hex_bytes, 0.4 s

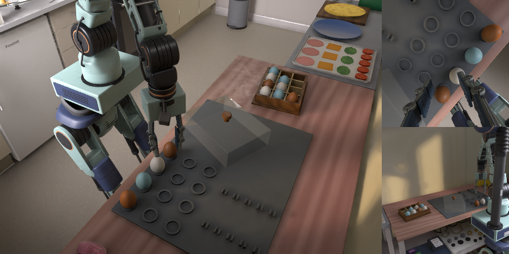R -64 595 579, 1 100 0, -93 1 -37, 52. Base. Camera 720, 0 67 74, 100 0 0

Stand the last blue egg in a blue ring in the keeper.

8E9B6B8E58008008009EC800800800
